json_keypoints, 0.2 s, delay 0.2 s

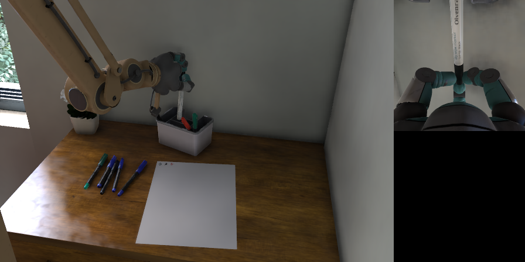R 332 749 203, 44 85 -28, -74 52 43, 11, tips 0 -17 108, 14 8 111, -13 7 110. Camera 560 -247 630, -16 84 -51, 98 19 1
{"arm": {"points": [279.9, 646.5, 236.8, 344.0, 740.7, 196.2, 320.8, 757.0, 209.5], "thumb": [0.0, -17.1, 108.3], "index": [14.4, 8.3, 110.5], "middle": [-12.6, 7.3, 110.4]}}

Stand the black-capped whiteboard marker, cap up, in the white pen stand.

{"arm": {"points": [278.9, 649.2, 219.9, 339.6, 737.2, 163.6, 320.1, 753.6, 175.1], "thumb": [0.0, -16.1, 107.3], "index": [13.3, 6.3, 108.5], "middle": [-11.1, 6.0, 109.2]}}
